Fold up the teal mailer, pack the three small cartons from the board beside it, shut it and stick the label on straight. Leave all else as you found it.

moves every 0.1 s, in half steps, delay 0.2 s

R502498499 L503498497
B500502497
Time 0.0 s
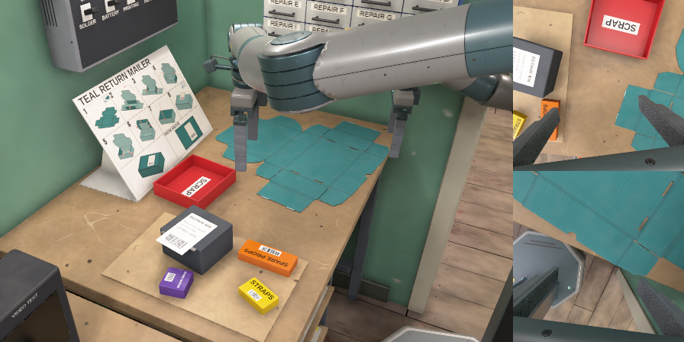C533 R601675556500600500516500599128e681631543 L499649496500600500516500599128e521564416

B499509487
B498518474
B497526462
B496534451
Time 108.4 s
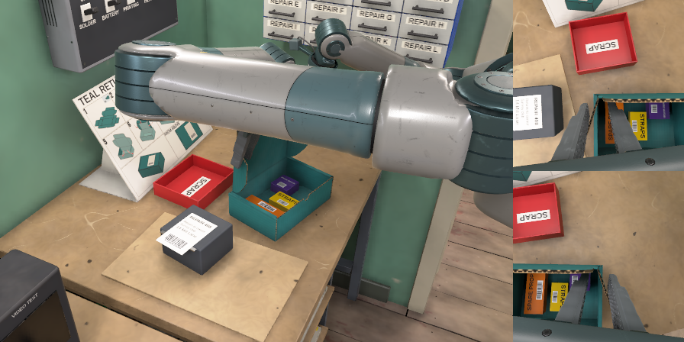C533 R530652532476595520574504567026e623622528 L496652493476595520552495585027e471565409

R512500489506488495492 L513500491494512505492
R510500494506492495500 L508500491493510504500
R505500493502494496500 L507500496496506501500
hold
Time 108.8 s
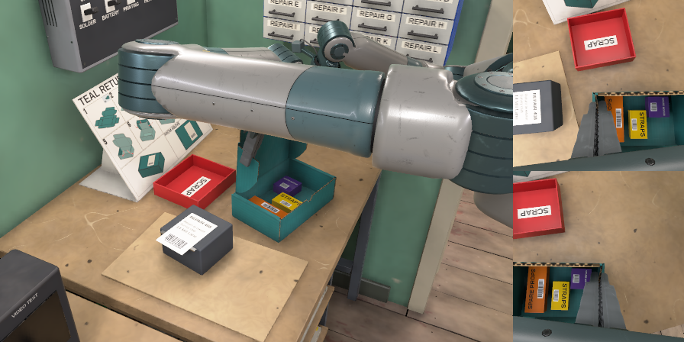C533 R531652530478595522571501570002e624620530 L499652491474595518556499583002e472565411

R502500496
hold
hold
R509504492504500505506 L512504495504502505506e502498506
R518510487508500512500 L519510489511502509500
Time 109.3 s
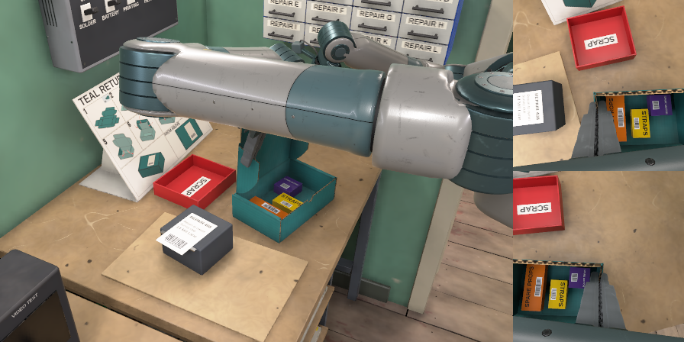C533 R532652530478595522571500571002e624620530 L499652491474595518556500583002e472565411

R530520479510498518500 L531520481515504514500
R539528471510498518500 L540530473515504514500
R542540466509498516506 L546540468515504511506
R543548465508498515506 L545550466514504509506
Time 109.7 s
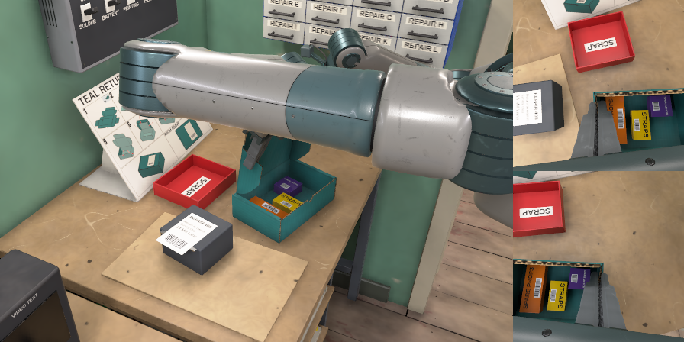C533 R535653528469591528570502571002e632624529 L502653489467591525557498582003e472566411

R539556469508496515500 L542556469512506511500
R536558474509494513500 L536558474511508512500e511558506
R530556482512490508500 L528556478505512514500e512546514
R524548487515488502500 L520548483499514514500
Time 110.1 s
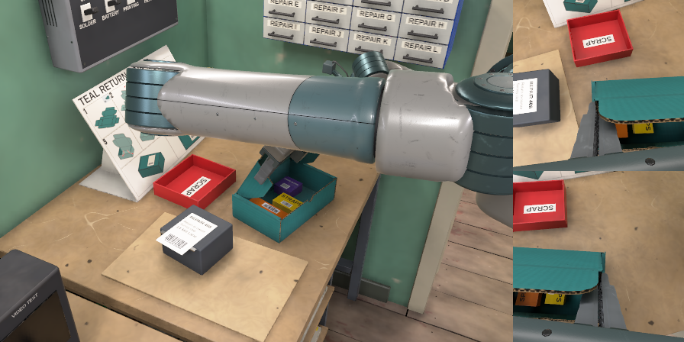C533 R542661522459585533568504573003e644631527 L509661483460585534559496580003e473575411

R515534492511488498500 L511534488496512511500
hold
hold
hold
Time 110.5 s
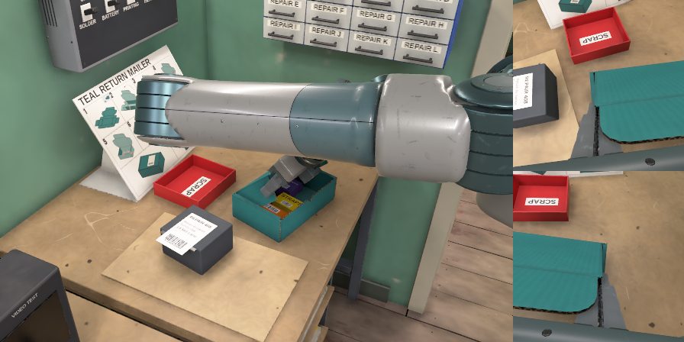C533 R544666521456582537564500577002e650634525 L511666481456582537563499577003e475579413

R502506499497500497500
hold
L503504500497502497512
L506502498
L512488489
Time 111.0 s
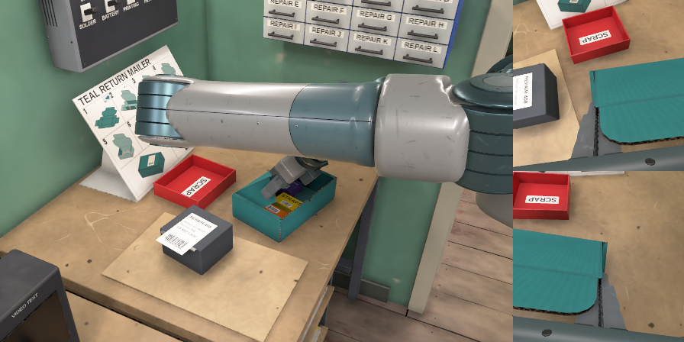C533 R544666521456582537564500577002e650634525 L511666481457582536564500577014e475579413

L523464475
L519454454
L495460430e476470454
L478450429493510504512
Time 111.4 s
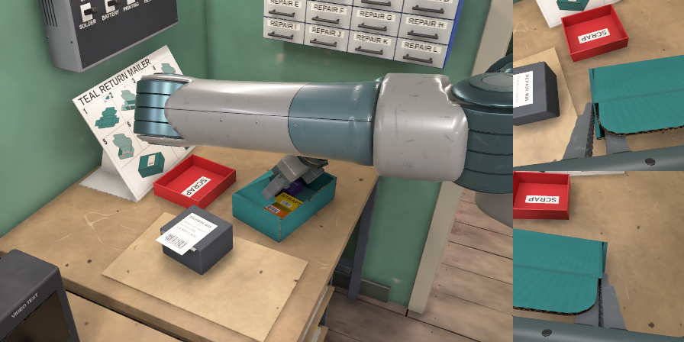C533 R544666521456582537564500577002e650634525 L513663478457583536564500577014e474578413

L475418442482528510500
R506506510e498498501 L487384461472546517516e482372473
R514508522505508493506e495496504 L495364473466558522500e492346488
R516508521508506493506 L509370495461564526532e508344512
